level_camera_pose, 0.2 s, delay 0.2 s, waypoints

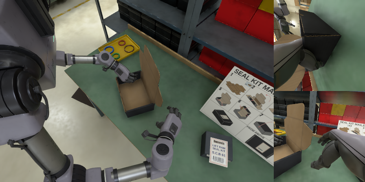R 85 695 281, -14 79 59, 69 -35 64, 72, tips 15 3 124, 24 90 126, 5 91 126, -15 90 122, -36 86 110. L -76 811 597, 66 69 29, -35 -6 93, 4, tips 12 -37 123, 21 -55 124, 5 -56 124, -12 -56 121, -30 -54 109. Base. Camera 841, -5 85 52, 100 6 0
R521674320486579559569465564072t500500500i500500500m500500500r500500500l500500500 L481703399566569529465494593004t500500500i500500500m500500500r500500500l500500500 B500500500

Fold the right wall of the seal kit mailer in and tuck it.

R529674325477567570583476551072t500501500m500499500r500499500l499503499 L481704399567568529466494594001t507468484i499514494m500506497r500504499l500502500
